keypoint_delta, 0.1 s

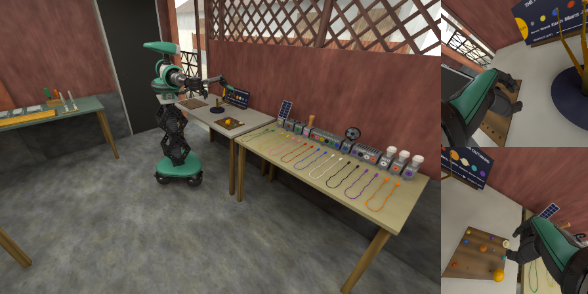R 81 588 1849, 0 100 0, 91 0 42, 20, tips 15 22 125, 15 72 125, 6 43 74, -10 40 66, -21 39 60. L -183 728 2276, 3 100 8, -24 8 -97, 28, tips 15 -26 124, 24 -69 125, 6 -69 126, -10 -40 64, -22 -39 58. Base. Camera 1659, -1 53 85, 100 1 0

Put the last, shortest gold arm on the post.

R500500500496500498504500502t500501500i500500500m500500500r500500500l501500499 L458511522505501496489500508t499500500i500500500m500500500r500500501l500500501 B500500500
